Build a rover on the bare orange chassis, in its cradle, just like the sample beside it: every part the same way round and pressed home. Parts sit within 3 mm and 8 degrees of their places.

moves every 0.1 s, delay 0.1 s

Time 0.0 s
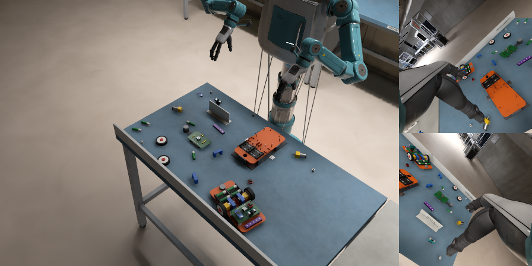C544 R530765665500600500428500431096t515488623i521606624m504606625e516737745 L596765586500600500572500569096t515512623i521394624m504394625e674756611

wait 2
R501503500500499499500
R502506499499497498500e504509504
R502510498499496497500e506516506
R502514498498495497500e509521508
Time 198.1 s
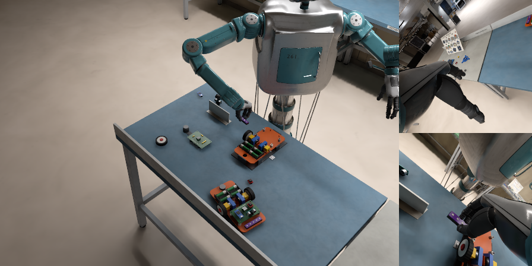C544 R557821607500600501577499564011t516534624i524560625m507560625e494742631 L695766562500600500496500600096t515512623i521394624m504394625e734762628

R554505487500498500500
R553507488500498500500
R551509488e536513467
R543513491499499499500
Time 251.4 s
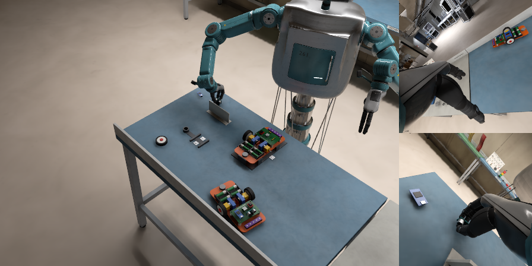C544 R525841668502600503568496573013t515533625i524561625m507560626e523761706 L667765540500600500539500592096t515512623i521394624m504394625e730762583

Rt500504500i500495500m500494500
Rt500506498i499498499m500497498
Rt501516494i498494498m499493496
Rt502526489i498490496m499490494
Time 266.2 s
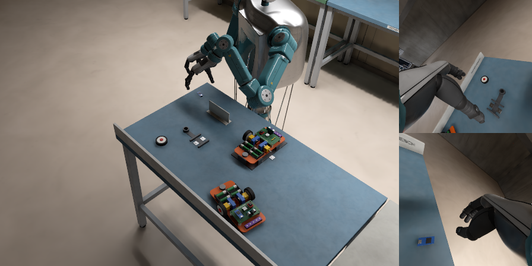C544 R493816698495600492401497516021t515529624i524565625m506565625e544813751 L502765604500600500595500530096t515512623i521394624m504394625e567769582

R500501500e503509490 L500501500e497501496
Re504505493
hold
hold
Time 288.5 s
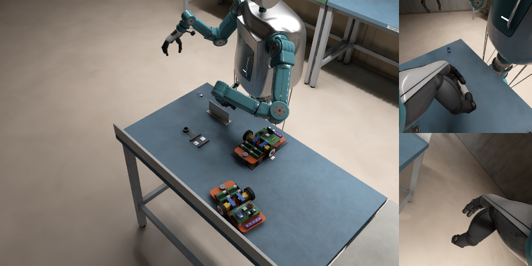C544 R462815749500600500404500470063t515508624i524585625m506586625e532812786 L541822630555583501549469418015t517474607i517433608m506456574e588792584

L485502524501519507500e471500509
L485502524502519506500e471504513
L485503524502518506500e472502513
L485503524502518506500e473498511
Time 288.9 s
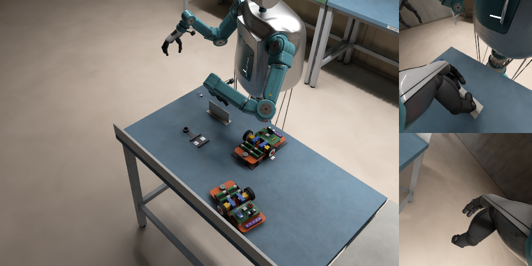C544 R462815749500600500404500470063t515508624i524585625m506586625e532812786 L534823640545588488527474407015t517474607i517433608m506456574e575793588

L486503524503518506500e474499514
L486503523503518506500
L485502523504519506500
L485502523504519506500
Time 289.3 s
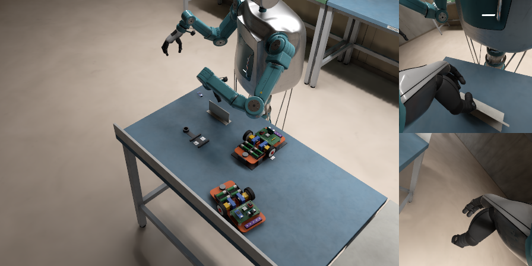C544 R462815749500600500404500470063t515508624i524585625m506586625e532812786 L527825650533592480503478402015t517474607i517433608m506456574e563793594

L486503523504518505500e476494514
L486503523504518505500e476491514
L485503523505518505500
L485503523506519504500
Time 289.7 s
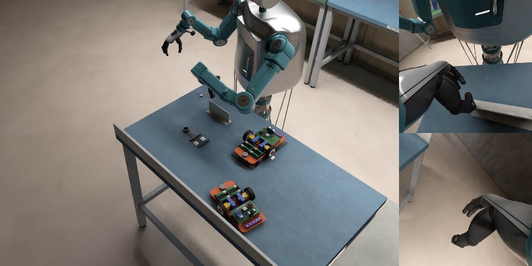C544 R462815749500600500404500470063t515508624i524585625m506586625e532812786 L520826660520596478477483404015t517474607i517433608m506456574e553791602

L486503521505517504500
L491501513503511503500
L497500504501504501500
hold
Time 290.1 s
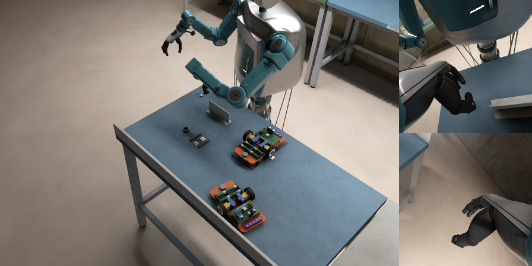C544 R462815749500600500404500470063t515508624i524585625m506586625e532812786 L514827668511598481456488411015t517474607i517433608m506456574e546791610

hold
hold
hold
R500501499
R501501499
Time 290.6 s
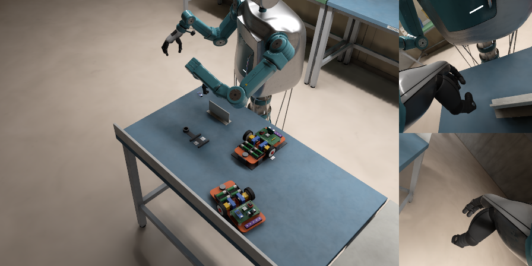C544 R462815749500600500404500470063t515508624i524585625m506586625e532812786 L514827668510598482455488411015t517474607i517433608m506456574e546790610

hold
hold
hold
L494502509502508501500
L488504518505515502500
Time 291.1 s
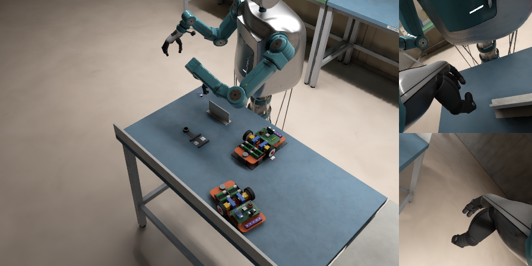C544 R463815748500600500404500470063t515508624i524585625m506586625e533812786 L514827668510598482455488411015t517474607i517433608m506456574e546790610

L485504523506519503500e480489521
L485505523506519502500e478482519
L485506521506519502500e479482521
L485508521507518502500e484489526
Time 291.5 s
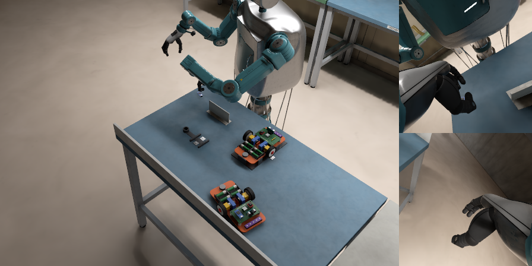C544 R463815748500600500404500470063t515508624i524585625m506586625e533812786 L508829677504599488435493425015t517474607i517433608m506456574e538786619

L486511520507518501500
L488513518506518501500
L491513512505515501500e491494524
L495512506503511500500e493492514
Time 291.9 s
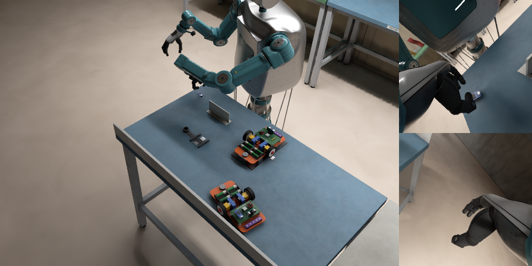C544 R463815748500600500404500470063t515508624i524585625m506586625e533812786 L502834686500600497417499445015t517474607i517433608m506456574e532783631

L497507502502505500500e496495506
hold
L500500500500500501500
L501500500
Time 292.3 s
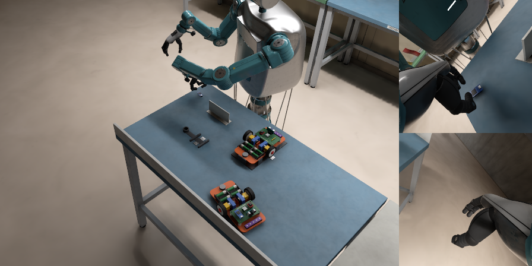C544 R463815748500600500404500470063t515508624i524585625m506586625e532812786 L501837687500600500412501453015t517474607i517433608m506456574e530781635

hold
L500501500
L502507499e500499499
L504514497e500499498
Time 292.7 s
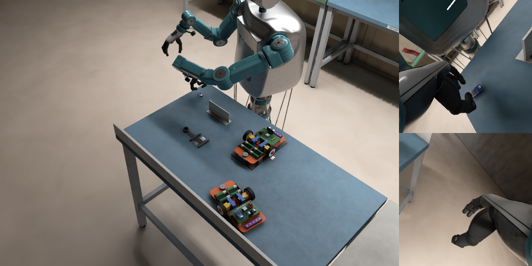C544 R463815748500600500404500470063t515508624i524585625m506586625e533812786 L501837687500600500412500453015t517474607i517433608m506456574e530781635

L503518496500501500500e500499499
L502518497t500498500i500502500e499500501
L501514499t500497499i500503499m500500499e499501502
L501508500t500498500i500502500m501500500
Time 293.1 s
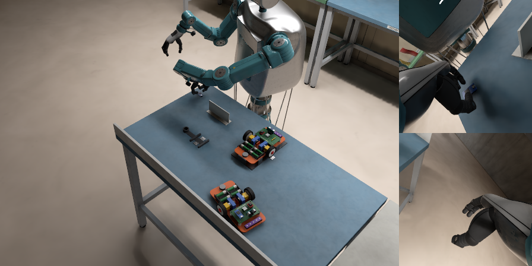C544 R463816748500600500404500470063t515508624i524585625m506586625e533812786 L502844686500600500411500454014t517474607i517433608m506456574e530780635

L500504500t500498499i500503499m500500499
Lt501500500i500499500m500500501
Li500499500
Lt500499500i500502500
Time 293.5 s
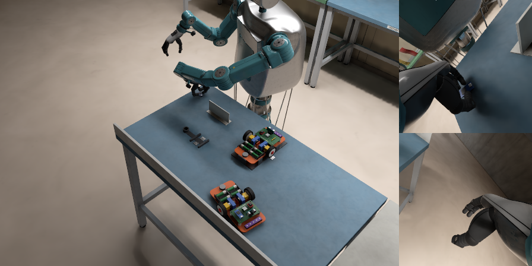C544 R463815748500600500404500470063t515508624i524585625m506586625e533812786 L502846686500600500411500454011t518471606i518435607m506457574e530781635

Lt500496500i501505500
Lt500495500
Li500505500
Lt500501500i500501500
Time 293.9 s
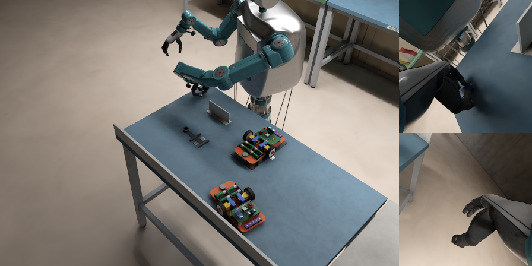C544 R463815748500600500404500470063t515508624i524585625m506586625e533812786 L502846686500600500411500454007t518469606i518438608m506457575e530781635

Lt500498498i500503498m500500498
Lt500495497i501506496m500500497
Lt501492496i502508496m500500497
Lm500500497
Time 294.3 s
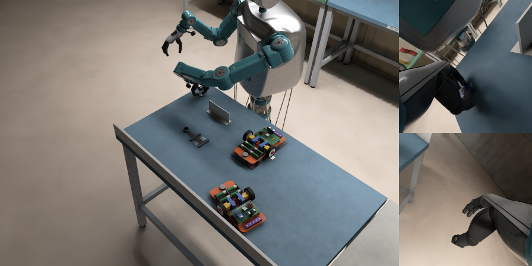C544 R463815748500600500404500470063t515508624i524585625m506586625e533812786 L502846686500600500411500454007t518469606i518438608m506456573e530781635

L500497500t501492496i502509496m500500497
L500494500m500500497
L500490500m500500497
L500489500
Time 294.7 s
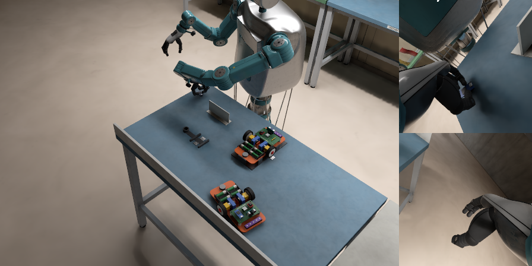C544 R463815748500600500404500470063t515508624i524585625m506586625e533812786 L502845686500600500411500454006t518469606i519438608m506456569e530780634

L500489500t500492496m500500497
L500491500
L500495500m500500497
hold
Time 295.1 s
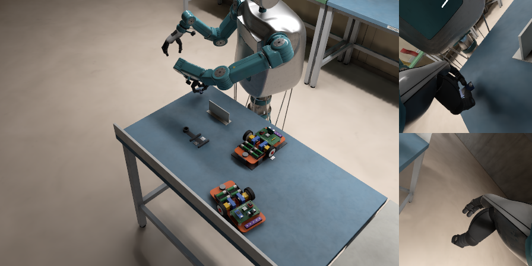C544 R463815748500600500404500470063t515508624i524585625m506586625e533812786 L502840686500600500411500454006t518469606i519438608m506456566e530779633

hold
L500494500m500499498
L500487500
L500478500
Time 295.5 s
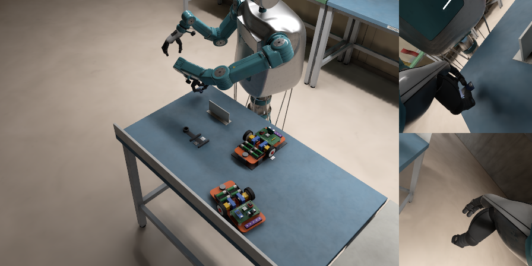C544 R463815748500600500404500470063t515508624i524585625m506586625e533812786 L502839686500600500411500454006t518469606i519438608m506456564e530778633

L500472500
L500471500
L500473500e496486495
L500480500e496488497
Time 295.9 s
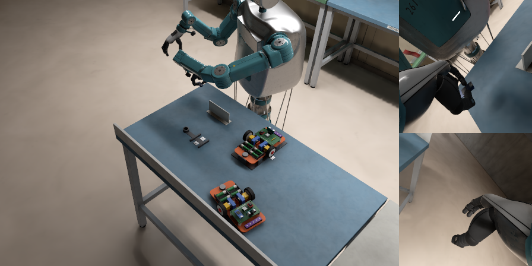C544 R463815748500600500404500470063t515508624i524585625m506586625e533812786 L502827686500600500411500454007t518469606i519438608m506455563e529774630

L500487500
L500494500
hold
hold
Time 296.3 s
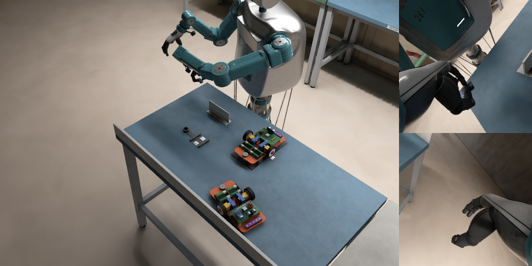C544 R463815748500600500404500470063t515508624i524585625m506586625e533812786 L502822686500600500411500454007t518469606i519438608m506455563e528771629

B500500501
B497502509
B491506522
B484510538
B479513551
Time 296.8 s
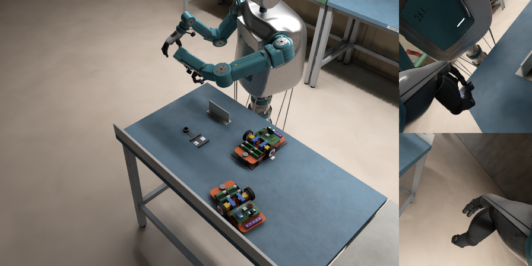C544 R463816744500600500405500467063t515508624i524585625m506586625e532812784 L504822683500600500413500451007t518469606i519438608m506455563e532771626

B475515561
B472516566
B472516568
B473516566
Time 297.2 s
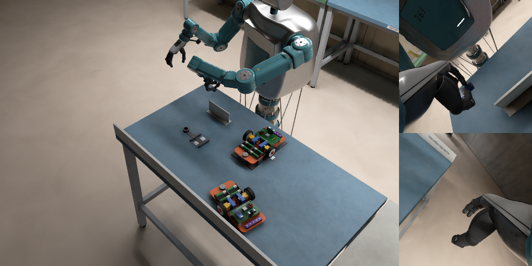C544 R470816717500600500413500451063t515508624i524585625m506586625e531812769 L522822665500600500423500436007t518469606i519438608m506455563e559771614

B475514560
B480512550
B485509537
B491505522
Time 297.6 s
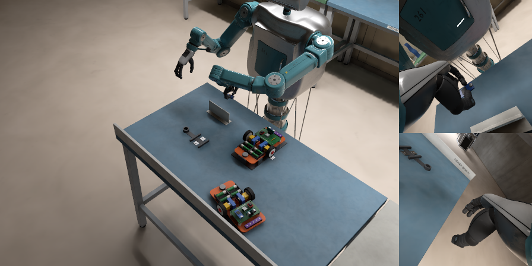C544 R483815692500600500423500436063t515508624i524585625m506586625e533812754 L544822650500600500436500423007t518469606i519438608m506455563e590771607

hold
hold
hold
hold
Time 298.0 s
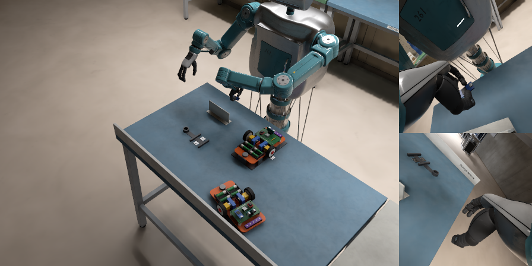C544 R486815688500600500426500433063t515508624i524585625m506586625e534812751 L549822648500600500439500421007t518469606i519438608m506455563e596771607

hold
hold
hold
R500499500 L500499500
Re497503498 Le500502498
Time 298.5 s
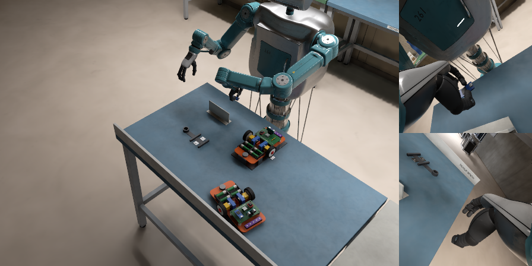C544 R486815688500600500426500433063t515508624i524585625m506586625e534812751 L548822648500600500439500421007t518469606i519438608m506455563e596771607

R500499500e494507497 Le499505496
Re490510495 Le498509494
Re489511494 Le498510494
Re489511494 Le498510494
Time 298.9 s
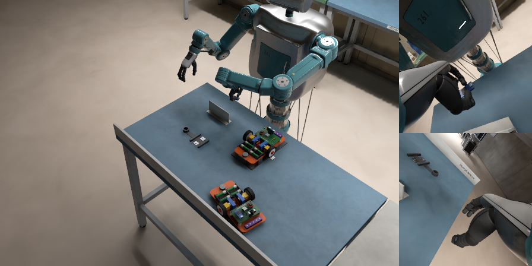C544 R486815687500600500426500433063t515508624i524585625m506586625e531814750 L549822648500600500439500421007t518469606i519438608m506455563e595773605

R500500500e490509494 L500500500e498508495
R500501500e493507496 L500501500e498507497
hold
hold
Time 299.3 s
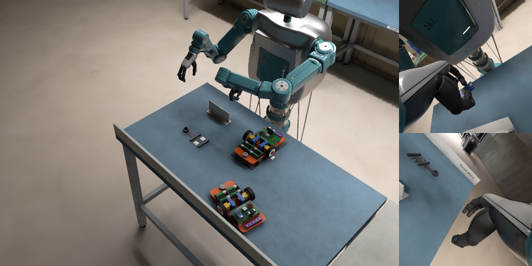C544 R486815687500600500426500433063t515508624i524585625m506586625e528819748 L549822648500600500439500421007t518469606i519438608m506455563e594777603

hold
hold
hold
L504499494500496500500
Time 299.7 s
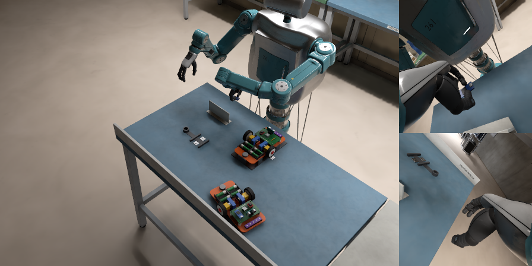C544 R486815687500600500426500433063t515508624i524585625m506586625e527818748 L549822648500600500439500421007t518469606i519438608m506455563e594777603

L509498487500492500500
L514497478500487500500
L518496472499484500500
L520495470499482500500
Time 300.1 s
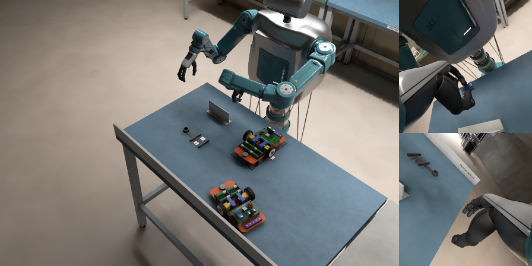C544 R486815687500600500426500433063t515508624i524585625m506586625e527819748 L552821643500600500448499414007t518469606i519438608m506455563e600778597

L521495469500481500500e538498472
L521495468500481499500e539496474
L520495468499481499500
L520495468499481500500
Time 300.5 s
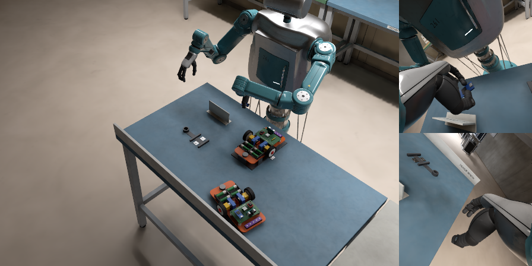C544 R486815687500600500426500433063t515508624i524585625m506586625e528819748 L561819629500600498474498404007t518469606i519438608m506455563e617777585

L520495468499481500500
L521496468500481499500
L521496468500481499500
L521496468499482499500
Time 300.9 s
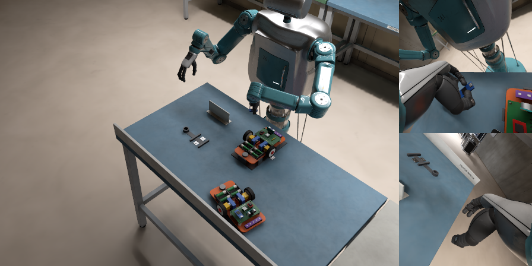C544 R486815687500600500426500433063t515508624i524585625m506586625e527819748 L569817616501600497502497400007t518469606i519438608m506455563e634776578

L520496469499482499500
L520498469499481499500e538491496
L520499468499481499500e538490498
L521501467500481499500
